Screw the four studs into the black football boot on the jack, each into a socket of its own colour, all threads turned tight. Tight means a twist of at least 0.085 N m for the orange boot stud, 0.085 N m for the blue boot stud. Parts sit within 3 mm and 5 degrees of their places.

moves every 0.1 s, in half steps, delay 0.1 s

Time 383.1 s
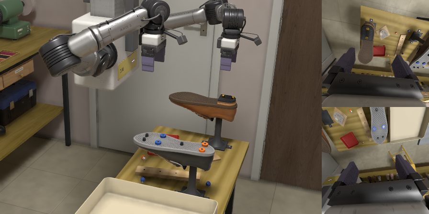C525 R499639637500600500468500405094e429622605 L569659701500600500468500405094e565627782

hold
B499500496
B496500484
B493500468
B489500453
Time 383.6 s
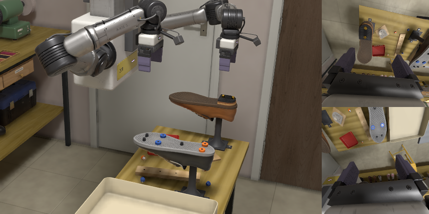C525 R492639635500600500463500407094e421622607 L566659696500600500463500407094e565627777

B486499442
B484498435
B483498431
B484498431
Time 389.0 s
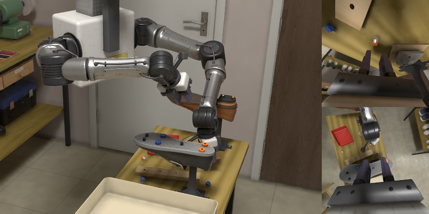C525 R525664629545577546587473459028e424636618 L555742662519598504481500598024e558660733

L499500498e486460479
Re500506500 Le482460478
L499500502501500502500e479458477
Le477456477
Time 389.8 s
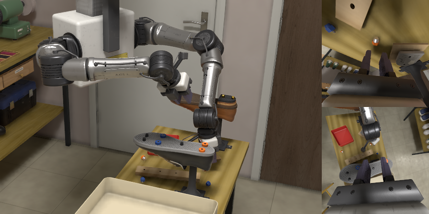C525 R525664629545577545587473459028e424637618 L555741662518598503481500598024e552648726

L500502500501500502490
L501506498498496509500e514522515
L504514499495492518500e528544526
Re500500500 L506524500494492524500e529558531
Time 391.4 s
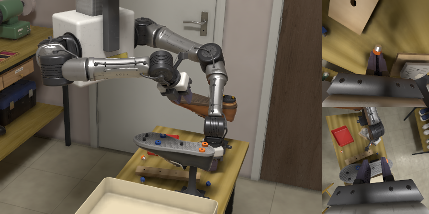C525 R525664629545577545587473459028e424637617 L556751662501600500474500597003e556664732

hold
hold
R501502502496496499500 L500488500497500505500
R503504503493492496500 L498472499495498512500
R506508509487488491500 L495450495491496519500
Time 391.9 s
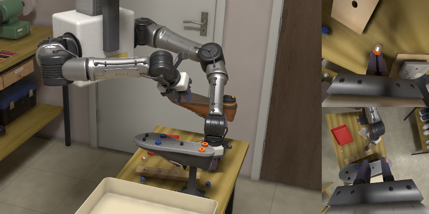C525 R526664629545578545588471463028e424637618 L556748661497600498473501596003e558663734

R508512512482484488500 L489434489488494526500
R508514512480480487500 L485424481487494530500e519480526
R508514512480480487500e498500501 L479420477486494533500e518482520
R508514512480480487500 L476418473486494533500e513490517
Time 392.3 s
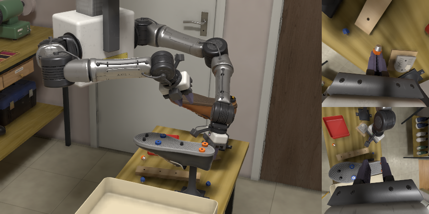C525 R527667632546579540589458480028e424638617 L552732658476596488469503595003e562659739

R508512512477480485500 L476420471486494533500e509494516
R508516512478480487500 L476422471487492535500e506500509
R509514512478480487500 L475422469489492534500e502500501
R509518512478478489500 L473424470489494534500e500502500
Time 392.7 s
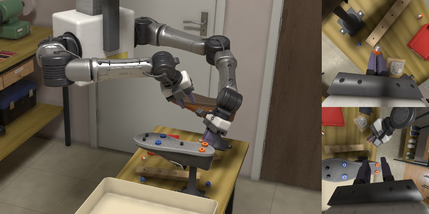C525 R529671634549581534585448501028e425639618 L547715651454586478462504593003e564658742

R509512512478478489500 L473418468489496534500e496500493
R509516510477480490500 L475422467489496534500e494502493
R508518508478480489500 L475426467489494534500e494502491
R508512508481482491500 L478432471491494529500e492502492
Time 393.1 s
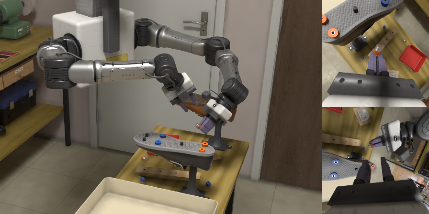C525 R531673637550582528579443524028e426639618 L541697645435569469458502591003e563657740

R507514504484486494500 L482448478492496523500e495506489
R505508503488490495500 L488462485494498516500e495508491
R502506501493494498500 L494476491497500511500e495510497
R501500502 L497490495e497504495
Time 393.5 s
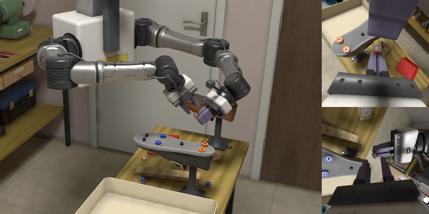C525 R532676638551582524574443535028e427639618 L539688641427558465457500590003e561659738

Le498504501
L498500501
R500498500
R502502499500498500500
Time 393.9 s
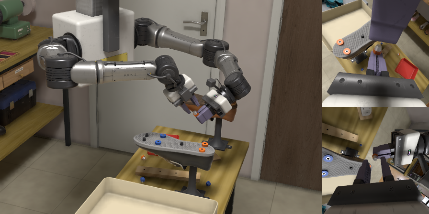C525 R532676638551582524574443536028e427639618 L538688641426558465457500590003e561659738

R504508501498496499500
R507516504497496497500
R512522507497494497500
R517524508498494499500
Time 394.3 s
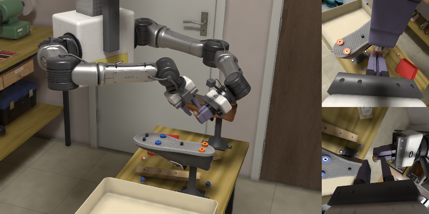C525 R534679639552582525572443539028e429641618 L538688641426558465457500590003e561659738

R516524506
R512520505
R507512504
R502504501
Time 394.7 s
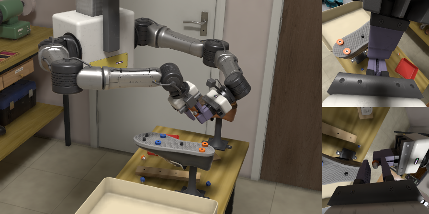C525 R537683640551582525571443541028e431643619 L538688641426558465457500590003e561659738

hold
R499500498500500500472
hold
hold
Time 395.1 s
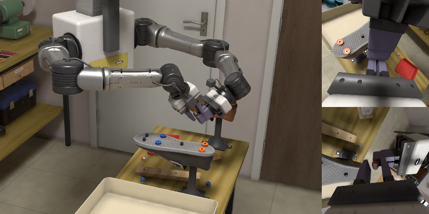C525 R537683640551582525571443541028e432644619 L538688641426558465457500590003e561659738

hold
hold
hold
hold
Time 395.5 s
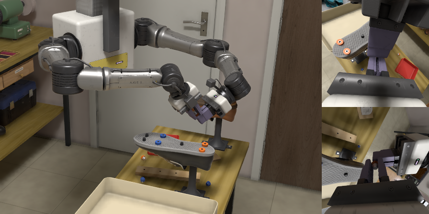C525 R537683640551582525571443541015e432643619 L538688641426558465457500590003e561659738

hold
hold
hold
L500500500500500500515
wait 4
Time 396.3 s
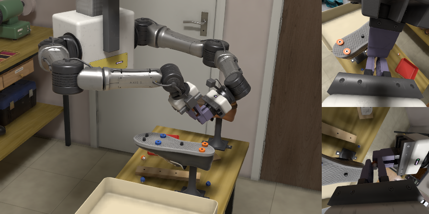C525 R537683640551582525571443541014e432644619 L538688641426558465457500590017e561659738

hold
R498494499498500501500 L502504501501500498500
R491488496495498505500 L507508502503500495500
R485480483491496513500 L512518507505500488500
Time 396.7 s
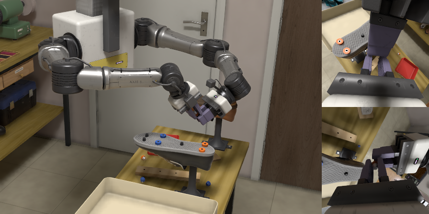C525 R536682639551583524572444541014e432643619 L539689641427559465457500590018e561659738

R484476465488494518500 L520528511509500481500
R490482447485492523500e522470513 L529526517512500476500
R502498437484492525500 L534514526514500474500
R511516435483492527500 L536502532513500472500
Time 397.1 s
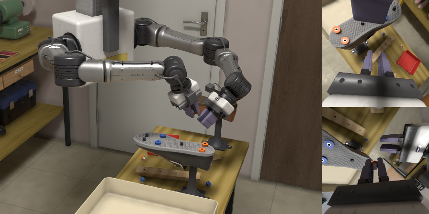C525 R534679629535592517577462551014e436637621 L544694645438573471457499590018e562655739

R519530439483492527500 L536492534513498472500
R522538442483492527500 L532484533514500474500e507450517
R522542444483492527500 L527476532514500474500
R520542451484492525500 L522474529512500474500
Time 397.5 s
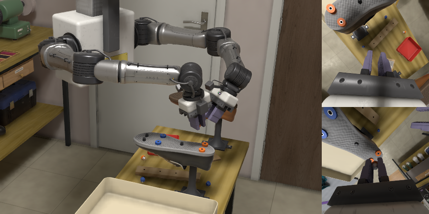C525 R538686616514599507579485559014e451639629 L551691652455587479456500590018e564645743

R515540463487494522500 L517476524511500478500
R510534475490494517500 L513482517508500485500
R505526486494496510500 L509488510506500490500
R500514494497498505500 L503494505
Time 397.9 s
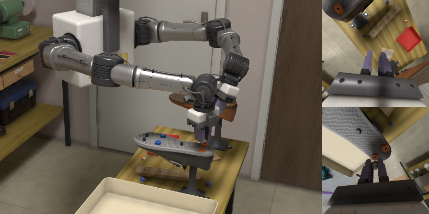C525 R540693610501600501578498563014e462644636 L555687656467593484456500590018e564639745

R499506498
hold
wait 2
R500502500
R501508498 L500500500499500498500
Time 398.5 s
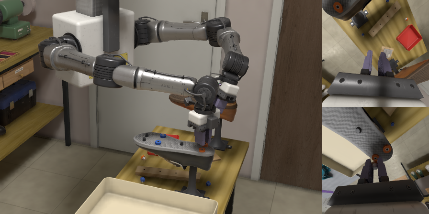C525 R540694610500600500577500563014e463645636 L555686656467593484456500590018e564639745

R501510498
R502510499498500501500
R502510499
R502512499
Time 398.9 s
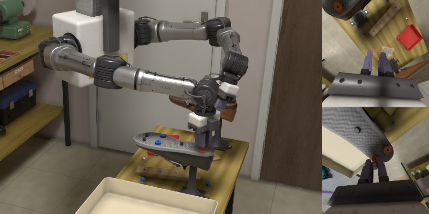C525 R541696609500600499577500563014e463646636 L555687656468593484456500590018e564639745

R500510500
R501510502
R499510502
R499510502e498498499
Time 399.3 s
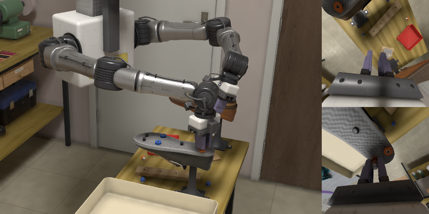C525 R541698610500600499577500563014e463647636 L555686656468593484456500590018e564639745

R498512501e500496500
R499514502e502502499
R499516502
R499502502
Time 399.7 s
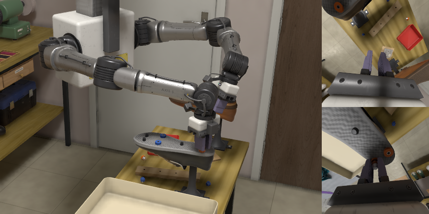C525 R541699610500600499577500563014e463646636 L555686656468593484456500590018e564638745

hold
hold
hold
hold
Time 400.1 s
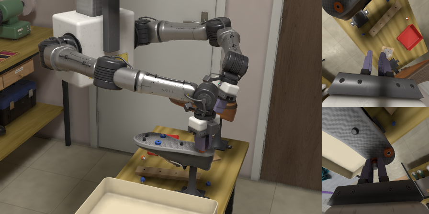C525 R541699610500600499577500563014e463646636 L555686656468593484456500590018e564639745

hold
R501502502502546499500
R501502502502592499500
R501502502502610499500e499496502
R501500502502612499500
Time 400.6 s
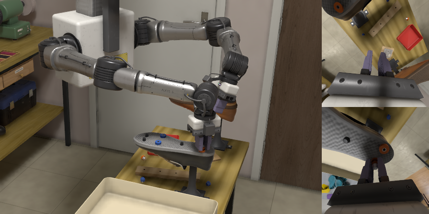C525 R540699609500600500599500514014e463646636 L555687656468593484456500590018e564639745

R501500502502610499500
R501500502501610498500e500488500
R502500501499610498500
R502500501499612498500
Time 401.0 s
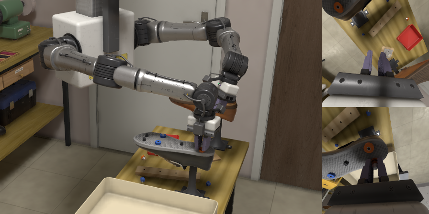C525 R540699610501600500583499444014e463645637 L555687656468593484456500590018e564639745

R502500501501612498500
R502500501501610498500e502492499
R504500501499610498500
R504500501499612498500
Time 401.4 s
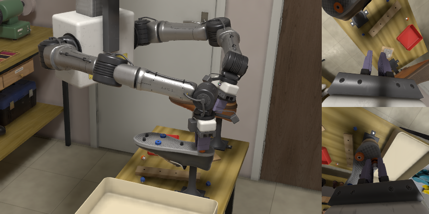C525 R540699610500600499504499400014e463643637 L554686656468593484456500590018e564638745

R504500501499612498500e501494504
R504500499499610498500
R504500499499610498500e503492505
R504500499499610496500
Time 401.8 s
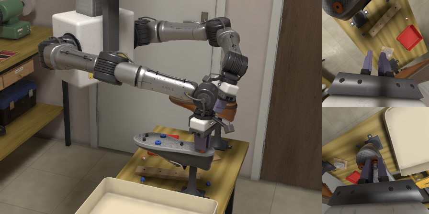C525 R540699610500600499429499430014e464642638 L554687656468593484456500590018e564639745

R504500499499612496500
R503500497499612498500e502492508
R501500498499610498500
R501500498499610498500
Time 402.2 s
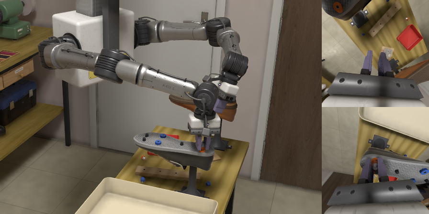C525 R540699610500600499400500505014e465640639 L555687656468593484456500590018e564639745

R501500498499612498500
R501500498499612498500
R499500498499610498500
R499500498499608498500
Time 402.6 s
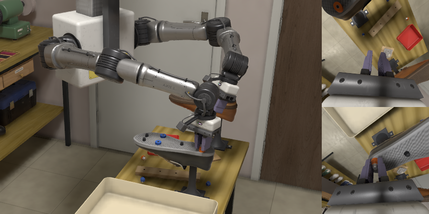C525 R541699610499600499437500578014e465640639 L555686656468593484456500590018e564639745

R499500498499602498500
R499500498499588498510
R500500500499552498509
hold
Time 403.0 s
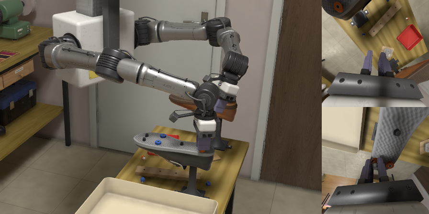C525 R541699610500600499493501600014e465640639 L555686656468593484456500590018e564639745

R498500501500502500500
hold
hold
R502500499500492500500
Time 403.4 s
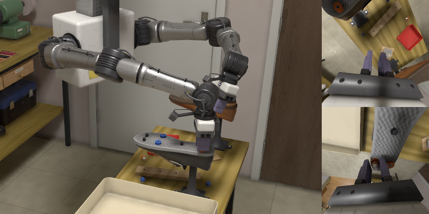C525 R540699610500600499494501600023e465640639 L555686656468593484456500590018e564639745

R500500500500454500500
R500500500500412500500
R500500500500392500500
R500502500498390501500
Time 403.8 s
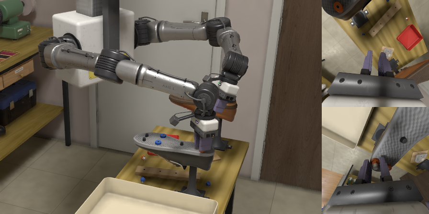C525 R541699610500600499443501582023e464642638 L555686656468593484456500590018e564639745

R500502500498390501500e497502497
R500500500501390502500
R502498499501390502500
R499500498500390500500e495504495
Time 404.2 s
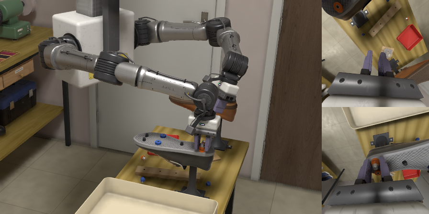C525 R541699610500600499403500523023e464643638 L555687656468593484456500590018e564639745

R499500498500388500500
R500500500498388501500
R501502502498390501500e499504496
R501500502501390502500
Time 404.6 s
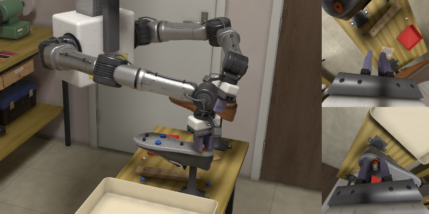C525 R541699610501600499424500435023e463644636 L555687656468593484456500590018e564639745

R500500500501390502500
R500500500500390500500e501504498
R500500500498390501500
R500500500498390501500
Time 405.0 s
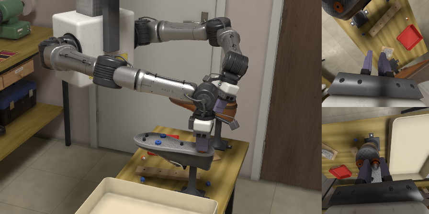C525 R541699610501600499486499401023e463645636 L555687656468593484456500590018e564639745

R500502500501388502500
R500502500500388500500e504504499
R500500500500390500500
R499498498498390501500
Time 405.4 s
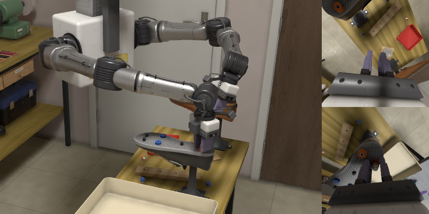C525 R541699610501600500572499430023e463647636 L555686656468593484456500590018e564639745

R500500500498390501500
R500502500500388500500e502498501
R500502500501390502500
R500498500498394501500
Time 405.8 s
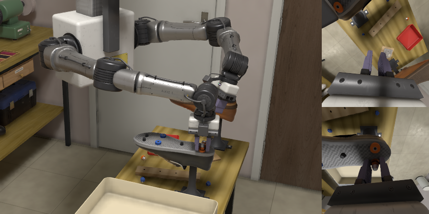C525 R541699610500600500600500506023e463647636 L555687656468593484456500590018e564639745

R501500502500412500500
R500500500500436500476
R500500500500464500500
R500500500500484500500
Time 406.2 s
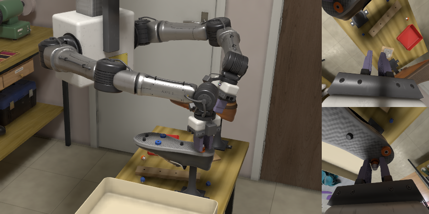C525 R541699610500600500585500553023e463649636 L555687656468593484456500590018e564639745

hold
hold
hold
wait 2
R500500500500546500500
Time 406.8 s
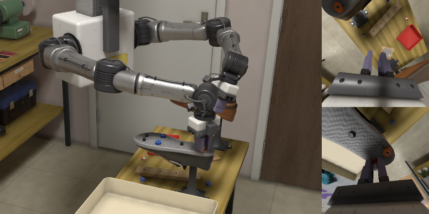C525 R540699610500600500583500555014e463649636 L554687656468593484456500590018e564639745

R500500500500594500500e498494501
R500500500500610500500
R502500501499610498500
R502500501499610498500e500494500
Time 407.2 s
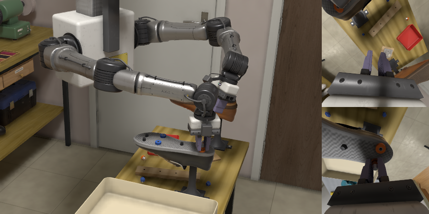C525 R540699610500600500600500493014e463648636 L555686656468593484456500590018e564639745

R502500501501610498500
R502500499501610498500e498490501
R502500499499610498500
R502500499499612498500
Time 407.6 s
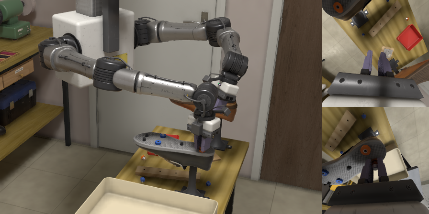C525 R540699610501600500570499429014e463647636 L554687656468593484456500590018e564639745

R502500499501612498500
R502500499501610498500e502490501
R502500499499610498500
R502500499499612498500
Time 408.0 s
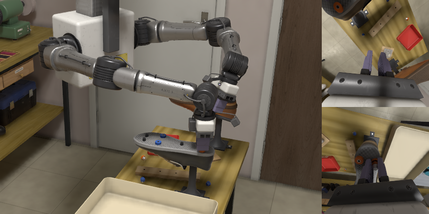C525 R540699610501600499484499401014e463645636 L554687656468593484456500590018e564639745

R502500499499612498500
R502500499499610498500e503492503
R502500499501610498500
R502500499499610498500
